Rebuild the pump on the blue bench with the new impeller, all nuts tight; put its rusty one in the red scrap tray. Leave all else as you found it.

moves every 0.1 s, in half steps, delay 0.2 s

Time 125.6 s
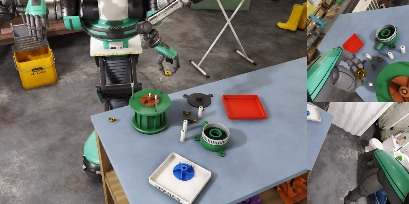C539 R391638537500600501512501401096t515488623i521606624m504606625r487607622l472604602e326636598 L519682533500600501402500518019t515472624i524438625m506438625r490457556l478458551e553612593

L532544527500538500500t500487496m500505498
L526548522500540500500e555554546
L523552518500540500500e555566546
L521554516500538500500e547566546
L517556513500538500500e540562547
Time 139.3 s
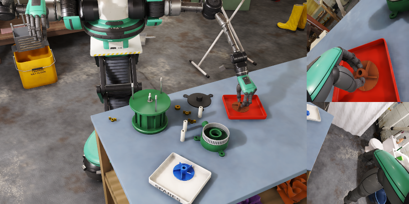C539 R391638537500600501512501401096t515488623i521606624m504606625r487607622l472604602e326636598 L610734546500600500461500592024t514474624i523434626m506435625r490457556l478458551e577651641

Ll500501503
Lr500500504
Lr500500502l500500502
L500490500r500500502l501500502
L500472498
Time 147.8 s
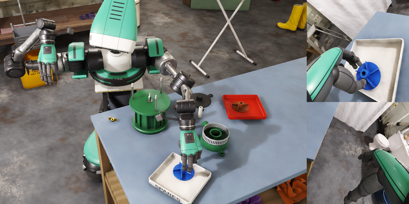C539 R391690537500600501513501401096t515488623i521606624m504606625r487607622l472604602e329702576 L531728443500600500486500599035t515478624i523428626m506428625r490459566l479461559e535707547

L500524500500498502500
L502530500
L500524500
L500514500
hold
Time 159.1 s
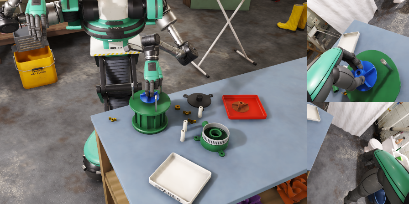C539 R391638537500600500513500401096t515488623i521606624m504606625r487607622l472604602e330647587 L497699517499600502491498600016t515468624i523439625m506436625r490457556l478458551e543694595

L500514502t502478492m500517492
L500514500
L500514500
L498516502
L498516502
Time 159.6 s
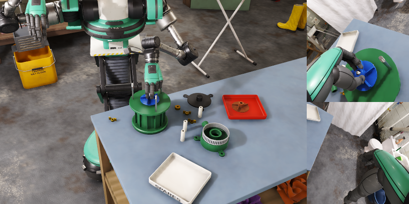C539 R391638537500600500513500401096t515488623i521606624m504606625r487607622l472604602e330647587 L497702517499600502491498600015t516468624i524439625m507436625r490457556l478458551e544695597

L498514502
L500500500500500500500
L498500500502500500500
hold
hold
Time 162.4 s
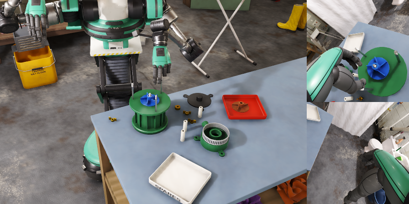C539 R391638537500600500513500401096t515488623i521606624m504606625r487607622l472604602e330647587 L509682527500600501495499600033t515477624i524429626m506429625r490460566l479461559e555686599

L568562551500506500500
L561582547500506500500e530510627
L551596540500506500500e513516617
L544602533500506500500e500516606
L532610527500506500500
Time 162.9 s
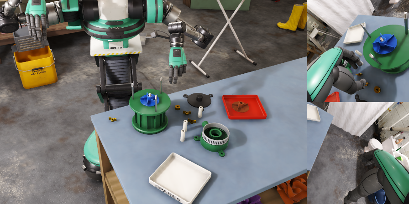C539 R391638537501600500513500401096t515488623i521606624m504606625r487607622l472604602e330647587 L525697539499600500500500600034t515478624i524428625m506429626r490460566l479461559e567685628

L527610520500506500500
L517610515500506500500
L511604509500506498500
L504584504
L502560502500502500500
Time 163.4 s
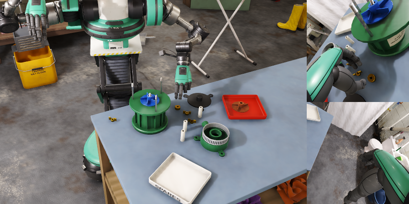C539 R391638537500600500513500401096t515488623i521606624m504606625r487607622l472604602e330647587 L531724543499600500506500600034t515478624i524428625m506429626r490460566l479461559e563689646

L500532502
hold
hold
hold
L500512500
L500524500498502498500
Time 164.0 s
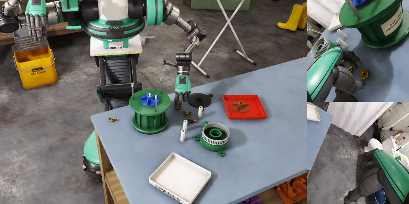C539 R391638537500600500513500401096t515488623i521606624m504606625r487607622l472604602e330647587 L531732544499600500507500600034t515478624i524428625m506429626r490460566l479461559e562691648

L500530500
L500526502
hold
L500506500
hold
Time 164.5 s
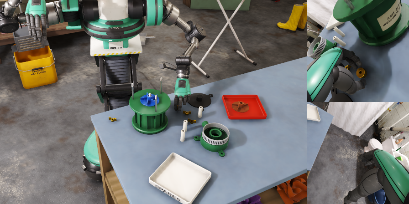C539 R391638537500600500513500401096t515488623i521606624m504606625r487607622l472604602e330647587 L532738544500600500508500600034t515478624i524428625m506429626r490460566l479461559e560693649

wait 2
Lt500496501i500505500m500506500
hold
Lt500496500i500505500m500506500
Lt500495500i500505500m500506500
Lt500495500i500505500m500506500
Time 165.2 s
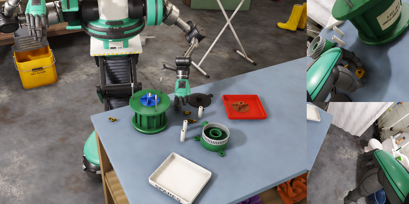C539 R391638537500600500513500401096t515488623i521606624m504606625r487607622l472604602e330647587 L532738543500600499508501600025t515474625i524433625m506434626r490460566l479461559e560693649

Lt500498500i500505500m500506500
Lt500497499i500501500m500502499
Lt500490498i499503499m500504498r500500498l500500499
Lt501484496i499504498m499505497r500500497l501500497
Lt501484496i499506498m499507497r500500497
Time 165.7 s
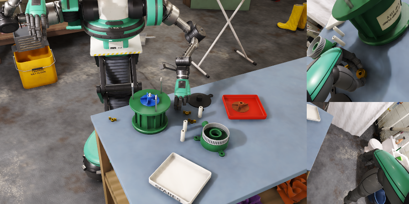C539 R391638537500600500513500401096t515488623i521606624m504606625r487607622l472604602e330647587 L532738543500600499508501600020t515473625i524436626m507438626r490460566l479461559e560693649

L500490500500502500500t501484496i499508498m500509497r500500497l501499497
L500472500500504500500r500500497
L500456496500514500500r500500497l500500498
L501452492500526500500t501485495m499508496r500500497l500500498
L501452486500536500500
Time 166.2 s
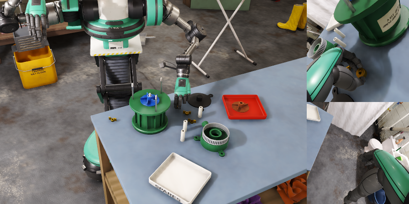C539 R391638537500600500513500401096t515488623i521606624m504606625r487607622l472604602e330647587 L532733543500600499512501599018t515471625i524437626m507439626r490460561l479460555e562691648

L503452482502540500500r500499497l500499498
L504448478502540500500
L502446476500540502500
L500442474500540502500r499499498l500499499
L500438470500540500500
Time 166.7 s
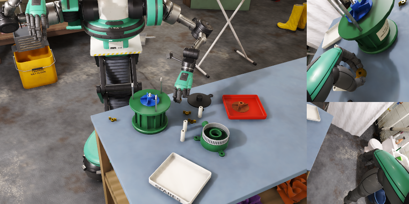C539 R391638537500600500513500401096t515488623i521606624m504606625r487607622l472604602e330647587 L532721539500600500544500590018t515471624i524437626m506439625r490459558l479459552e569682639

L495430463500540500500
L485426457500540500500r500498499l500500499
L468424449500538502500
L448424440500534500500
L429432438500530500500
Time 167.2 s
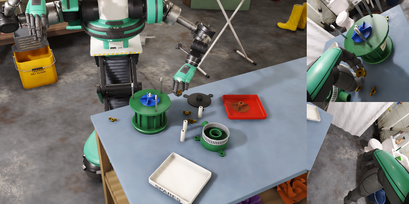C539 R391638537500600500513500401096t515488623i521606624m504606625r487607622l472604602e330647587 L529704529500600500572500570018t515471624i524437626m506439625r490457556l478459551e567681621

L412444439498524500500
L403462452498516500500
L398478470498508500500
L410494491500504500500
L431506505
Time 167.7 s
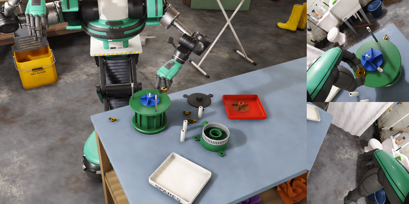C539 R391638537500600500513500401096t515488623i521606624m504606625r487607622l472604602e330647587 L508692516500600500583499555018t515471624i524437626m506439625r490457556l478459551e556682596

L461510511
L483508509
hold
hold
Li498509497m500507497
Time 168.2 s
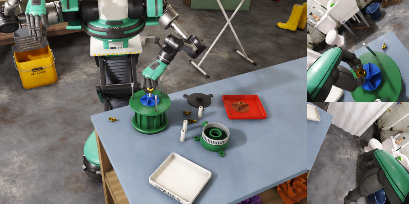C539 R391638537500600500513500401096t515488623i521606624m504606625r487607622l472604602e330647587 L498694518500600500584500555018t515471624i524437626m506439625r490457556l478459551e553683594

hold
L500502498500502500500
L500508496502502500500t501487497i499507498m500506498
L498510496t501489497i499506498m501505498
L498510498
L500508500
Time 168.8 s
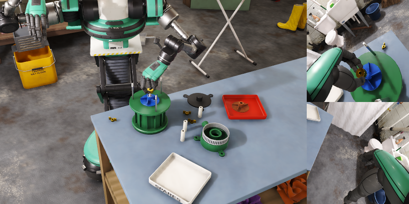C539 R391638537500600500513500401096t515488623i521606624m504606625r487607622l472604602e330647587 L498695517500600501584499554018t515471624i524437625m506439626r490457556l478459551e552684594

L500508500t501488497
L500508500
L500510500
L502506500
Lt501487497i499507498
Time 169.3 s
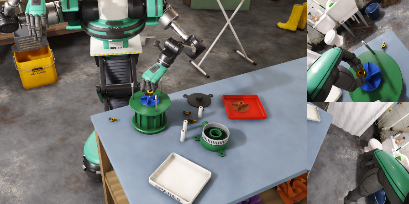C539 R391638537500600500513500401096t515488623i521606624m504606625r487607622l472604602e330647587 L498697517500600501584499554019t515472624i524437625m507439626r490457556l478459551e552685594

Lm499506498
Lt501486497
Li498508498m499507498
Lt501493498i499504499m500503499
L500500500t500501500i500501500m501500500
Li500499500m501499500
Lt500502500i500499500m500498500
Lt500502500i500498500m500498500
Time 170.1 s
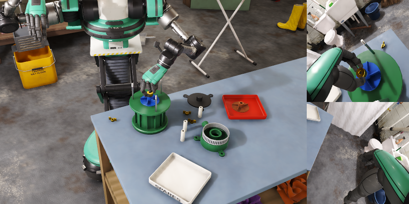C539 R391638537500600500513500401096t515488623i521606624m504606625r487607622l472604602e330647587 L498698517500600501584499554022t515473625i524435626m507437626r490457556l478459551e552685595

Lt500503500i500497500m500497500
Lt500506499i500492499m500490499r500502504l500501503
Li499494499m500492499r500501503
Lt500503500i499497500r500502507l501502506
Lr500500504l501501504
L499498490r500500504l501500502
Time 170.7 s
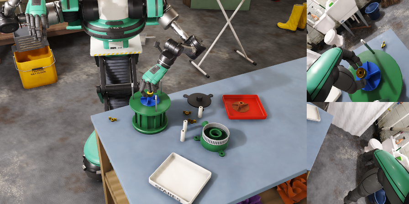C539 R391638537500600500513500401096t515488623i521606624m504606625r487607622l472604602e330647587 L498698517500600501584499554036t515479624i524428625m507428625r490458559l478460553e552685595

L494498471498500500500r500500502l500500502
L485500463r500500502
L468502467
L459500487498500500500r500501501l501500502
L455498511t501496499r500501501
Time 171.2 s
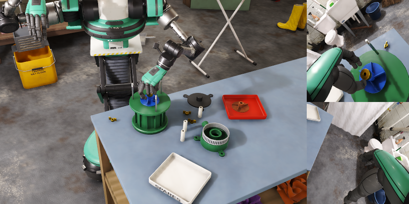C539 R391638537500600500513500401096t515488623i521606624m504606625r487607622l472604602e330647587 L496698512500600501584500554038t515481625i523428625m507427625r490459564l478461558e548684590

L467500534t504495500r500501501
L486500549t509495500
L510500549t516499501r500500501
L533498539t519509503
L547500512t511514503
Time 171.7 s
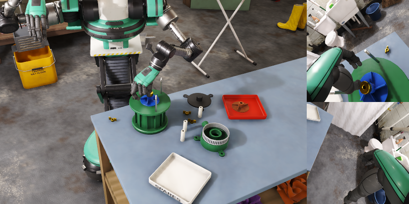C539 R391638536500600501512501401096t515488623i521606624m504606625r487607622l472604602e330647587 L489698515500600500585500553023t507466621i523428625m507427625r490460566l479461560e549686592

L546500481t504513502
L523504462t497505501
L493502455t493500500
L470500468t493498500
L457496487t496497500
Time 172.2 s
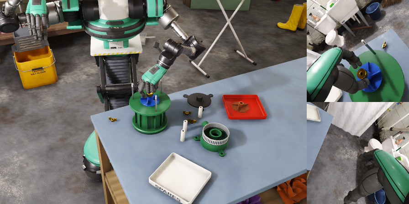C539 R391638537500600500513500401096t515488623i521606624m504606625r487607622l472604602e330647587 L497698513500600500584500554038t521481625i523428625m507427625r490460566l479461560e550684592

L457498513t499494499
L465498535
L486500547t509495500
L510498549t515500502
L535498539t517508503
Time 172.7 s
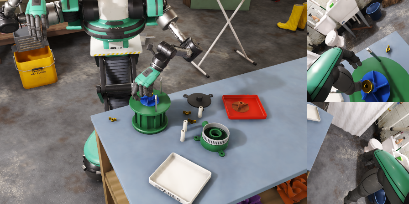C539 R391638537500600500513500401096t515488623i521606624m504606625r487607622l472604602e330647587 L489698513500600499585500553030t501473622i523428625m507427625r490460566l479461560e548686591

L553500514t509514503
L548500496t503513502
L531504492t498506501
L510502499t495501500
Lt494498500
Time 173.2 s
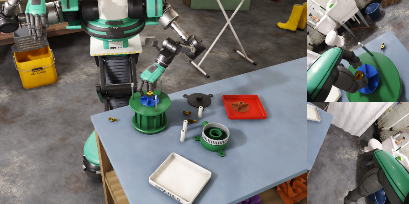C539 R391638538500600500513500401096t515488623i521606624m504606625r487607622l472604602e330647587 L498698518500600500584500554037t521480625i523428625m507427625r490460566l479461560e553685596

hold
hold
hold
hold
hold
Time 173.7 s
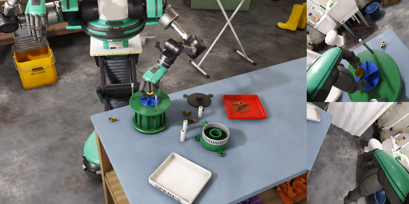C539 R391638537500600500513500401096t515488623i521606624m504606625r487607622l472604602e330647587 L498698518500600500584500554036t515479625i523428625m507427625r490460566l479461560e553685596

L494500477
L487500459
L475500456
L464500471
L458500495
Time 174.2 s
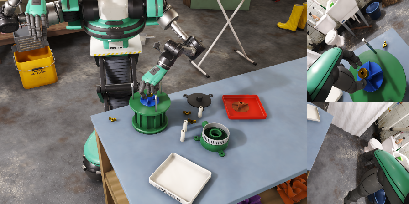C539 R391638537500600500513500401096t515488623i521606624m504606625r487607622l472604602e330647587 L497698513500600500584500554036t515479625i523428625m507427625r490460566l479461560e549684591

L459500517t502496499
L471498538t506496499
L490500549t511497500
L516500547t514504502
L540502531t509509502
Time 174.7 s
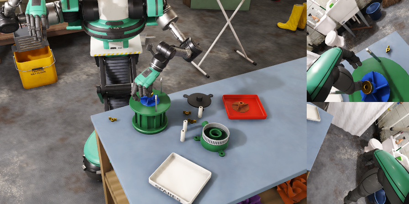C539 R391638537500600500513500401096t515488623i521606624m504606625r487607622l472604602e330647587 L489698513500600500585500553028t508471622i523428625m507427625r490460566l479461560e548686591

L548500502t504510502
L540500477t499505501
L517502461t496501500
L493500457t495499500
L472500470
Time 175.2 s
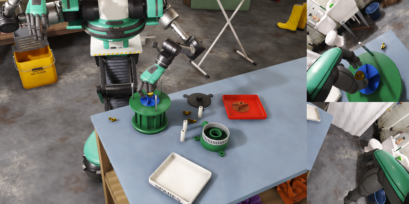C539 R391638537500600500513500401096t515488623i521606624m504606625r487607622l472604602e330647587 L497699516500600500584500554037t519480625i523428625m507427625r490460566l479461560e551685593

L459498485t498497500
L457500509t500496499
L464500529t504495499
L482500545t508496500
L504498552t513500501
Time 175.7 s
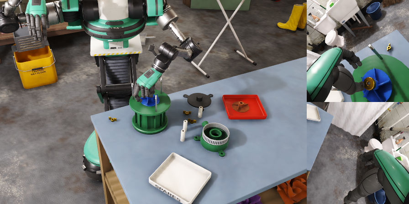C539 R391638537500600500513500401096t515488623i521606624m504606625r487607622l472604602e330647587 L491699511500600500584500554036t506479623i523428625m507427625r490460566l479461560e547685589

L528500548t511507502
L541502535t505510502
L540502505t500506501
L532502480t497502501
L520500479t496500500
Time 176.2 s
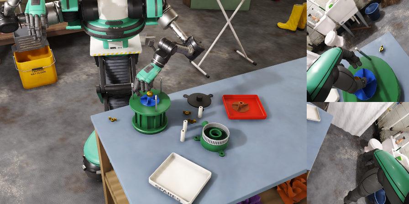C539 R391638538500600500513500401096t515488623i521606624m504606625r487607622l472604602e330647587 L494699521500600499584500554035t519478624i523428625m507427625r490460566l479461560e552686597

L511498493
hold
L504498504
hold
hold
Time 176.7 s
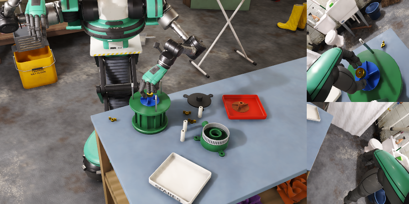C539 R391638537500600500513500401096t515488623i521606624m504606625r487607622l472604602e330647587 L498699517500600500584500554035t515478624i523428625m507427625r490460566l479461560e553686596

hold
L498500500500486500500
L500498500500470500500
L500498502500446500500
L500500502500424500500
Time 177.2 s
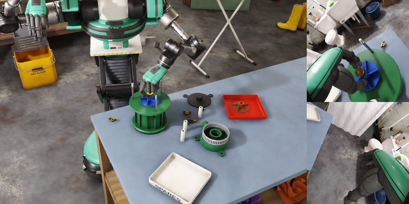C539 R391638537500600500513500401096t515488623i521606624m504606625r487607622l472604602e330647587 L498699518500600500581500559035t515478624i523428625m507427625r490460566l479461560e553686597

L496502502500404500500
L496500500500390500500
L496498500500384500500
L496498500500384500500
L498498498500394498500
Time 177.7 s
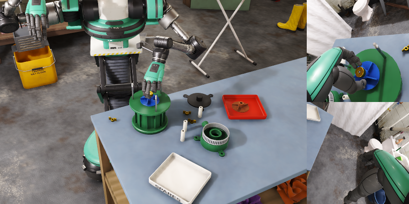C539 R391638537500600500513500401096t515488623i521606624m504606625r487607622l472604602e330647587 L498699518500600500519500598036t515478624i523428625m507427625r490460566l479461560e551689598

L496498498500404498500
L494498498500416498500e479452438
L492500499500430498500e529384434
L504500500502438498500e545346439
L508500501502442500500e522356450
